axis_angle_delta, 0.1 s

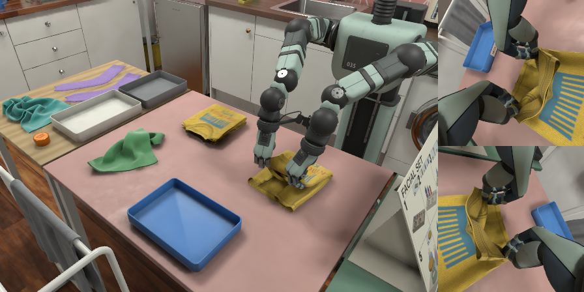R 629 -34 876, -33 -13 -94, 88 33 -35, 0, tips 13 43 100, 19 46 104, 4 48 104, -10 43 102. L 631 85 876, -32 14 -94, -86 37 35, 0, tips 13 -37 102, 17 -48 105, 3 -47 104, -10 -43 102. Base. Camera 1325 412 1534, -59 -55 -59, -68 73 0

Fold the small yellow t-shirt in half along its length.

right position: 0.7 0.0 -1.0; rotation: -0.13 0.99 0.00 0.9; thumb: 0.2 1.0 -0.5; index: -0.1 -1.0 -0.4; middle: 0.0 -0.5 -0.2; ring: 0.0 0.0 0.0
left position: 0.8 0.0 -0.9; rotation: 0.35 0.94 0.03 0.8; thumb: 0.2 -1.5 -0.7; index: 0.0 1.3 -0.5; middle: 0.1 0.3 -0.1; ring: 0.0 0.0 0.0
base: 0.0 0.0 0.0
